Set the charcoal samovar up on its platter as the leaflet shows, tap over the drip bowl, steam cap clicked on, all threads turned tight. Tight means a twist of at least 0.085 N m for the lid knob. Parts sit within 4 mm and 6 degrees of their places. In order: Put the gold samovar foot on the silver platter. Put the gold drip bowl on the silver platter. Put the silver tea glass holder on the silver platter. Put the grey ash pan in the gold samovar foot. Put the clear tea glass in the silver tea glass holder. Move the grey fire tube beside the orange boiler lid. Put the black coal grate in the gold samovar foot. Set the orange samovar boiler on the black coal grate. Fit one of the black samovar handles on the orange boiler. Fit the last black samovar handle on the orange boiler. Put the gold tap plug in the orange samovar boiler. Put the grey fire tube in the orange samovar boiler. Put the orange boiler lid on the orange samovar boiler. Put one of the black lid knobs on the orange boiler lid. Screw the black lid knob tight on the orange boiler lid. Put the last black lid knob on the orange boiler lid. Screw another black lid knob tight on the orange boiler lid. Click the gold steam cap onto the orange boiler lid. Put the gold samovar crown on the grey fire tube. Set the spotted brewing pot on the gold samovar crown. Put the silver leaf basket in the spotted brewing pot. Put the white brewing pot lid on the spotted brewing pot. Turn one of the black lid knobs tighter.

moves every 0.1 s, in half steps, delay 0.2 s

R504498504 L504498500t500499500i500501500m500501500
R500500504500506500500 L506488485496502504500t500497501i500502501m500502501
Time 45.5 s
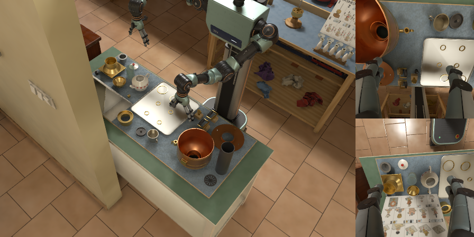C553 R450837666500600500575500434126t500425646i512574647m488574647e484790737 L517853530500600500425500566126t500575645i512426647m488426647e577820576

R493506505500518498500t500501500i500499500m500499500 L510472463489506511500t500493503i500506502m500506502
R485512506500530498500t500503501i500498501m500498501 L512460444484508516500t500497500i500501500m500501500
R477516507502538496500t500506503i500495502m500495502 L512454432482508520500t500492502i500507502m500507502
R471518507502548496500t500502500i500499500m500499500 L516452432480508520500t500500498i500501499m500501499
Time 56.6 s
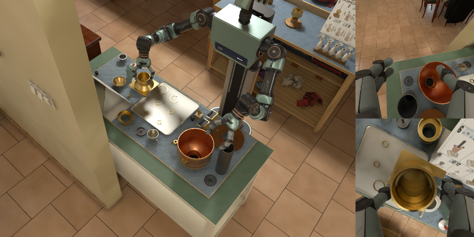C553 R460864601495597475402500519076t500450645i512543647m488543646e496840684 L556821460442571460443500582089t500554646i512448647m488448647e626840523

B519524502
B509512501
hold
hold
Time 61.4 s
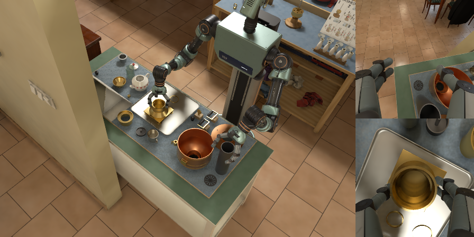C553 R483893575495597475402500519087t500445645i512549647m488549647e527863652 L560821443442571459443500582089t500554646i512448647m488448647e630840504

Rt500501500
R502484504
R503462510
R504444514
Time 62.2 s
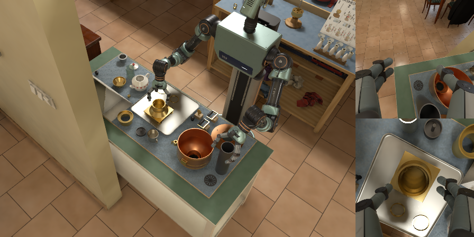C553 R483880578495597475402499519092t500445645i512554647m488554647e519858656 L560821443442570459443500582089t500554646i512448647m488448647e630840504

R433502564502500498500t500499500
R428508571502500498500t500498500i500502500
R426510573502500500500
R427510569502500500500t500498500i500502500m500502500
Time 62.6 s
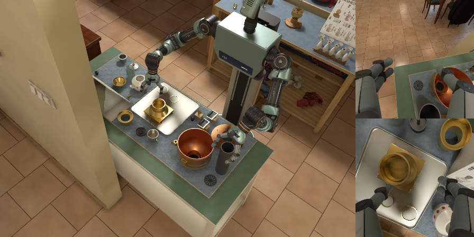C553 R471879589496597477402500519095t500443645i512555647m488556647e508846669 L560821444442570459443500582089t500554646i512448647m488448647e630840504

R425510569502498500500
R425510569502498500500t500498500i500502500m500502500
R426510571502500502500t500499500
R428510571t500498500i500502500m500502500
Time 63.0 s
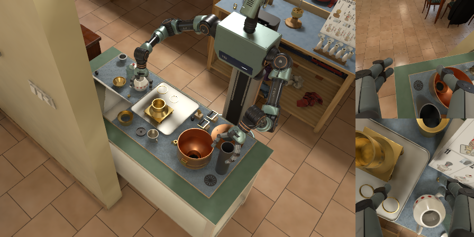C553 R452882606496598479402500518099t500441646i512557647m488557647e499824684 L560821444442570459443500582089t500554646i512448647m488448647e630840504

R427508569502500500500
R429510569504500500500t500498500i500502500m500502500
R427510569
R427510569504500502500i500502500m500502500
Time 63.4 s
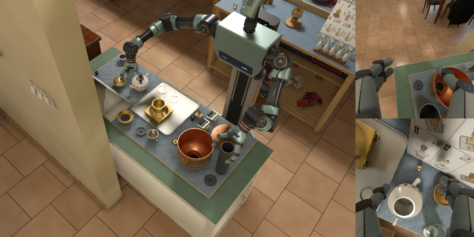C553 R435885621497598480402500518103t500439646i512559647m488559647e497820684 L560820444442570459443500582089t500554646i512448647m488448647e630840504

R431508566t500499500
R444508555t500499500
R455506543502500500500
R473502527
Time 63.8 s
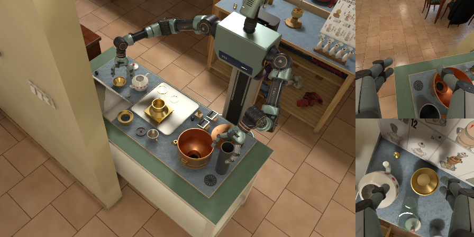C553 R419888635497598482402500518106t500438646i512561647m488561647e495824677 L560821444442571459443500582089t500554646i512448647m488448647e630840504

R491498511
hold
hold
hold
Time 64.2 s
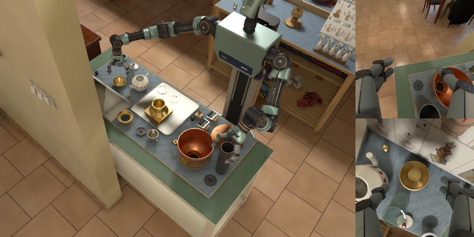C553 R415888638498598482402501518106t500438646i512561647m488561647e493825673 L560821444442571459443500582089t500554646i512448647m488448647e630840504

hold
R502526496
R503552490502500502500
R503558488
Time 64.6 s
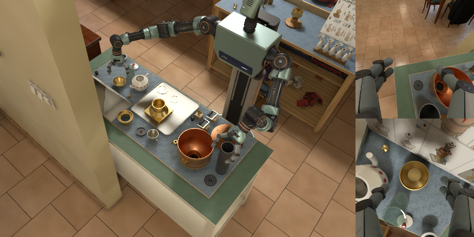C553 R415891638497598483402500518106t500438646i512561647m488561647e493826672 L560820444442571459443500582089t500554646i512448647m488448647e630840504

R501548492
R501540494
R502526496
R502512498
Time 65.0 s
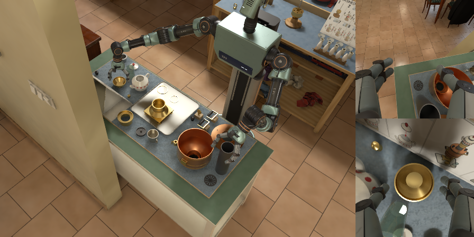C553 R415902636497599483402500518106t500438646i512561647m488561647e494832665 L560821444442571459443500582089t500554646i512448647m488448647e630840504

hold
hold
Rt500505500i500497500m500497500
Rt500513500i500490500m500490500
Ri500490500m500490500
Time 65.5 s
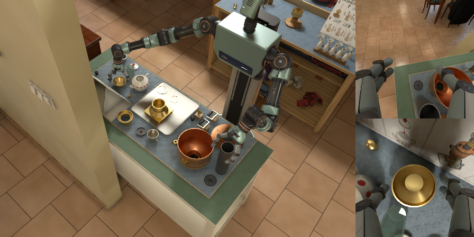C553 R415904636497599483402500518106t500438646i512561647m488561647e494832663 L560820444442571459443500582089t500554646i512448647m488448647e630840504

Rt500508500i500490500m500490500
Rt500493500i500501500m500501500
Rt500498501i500499500m500499500
Rt500506501i500494500m500494500
Rt500517500i500486500m500486500
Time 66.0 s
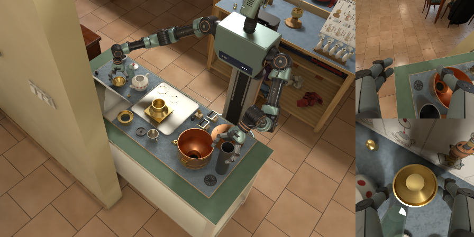C553 R415904636496599484402500518090t500445646i512552647m488552647e494832663 L560821444442571459443500582089t500554646i512448647m488448647e630840504

Rt500515499
Rt500516499i500486499m500486499
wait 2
Ri500488499m500488499
hold
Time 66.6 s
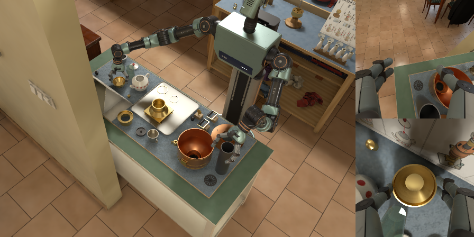C553 R415904636497599484402500518082t500448646i512547647m488548647e494832664 L560821444442571459443500582089t500554646i512448647m488448647e630840504

hold
R504476500
R502456496500502504500
R496436484500504514500
R501428470500506520500
R516424450498504520500
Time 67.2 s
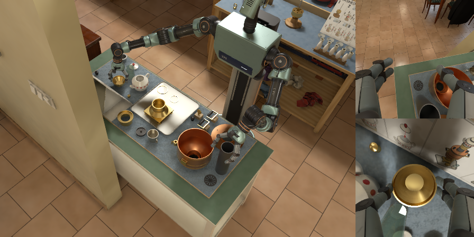C553 R414899635494598484402497519082t500448646i512548647m488548647e494830669 L560821444442571459443500582089t500554646i512448647m488448647e630840504

R536430431494500519500
R558446427493498513500
R572458429493496507500
R585470434492492501500
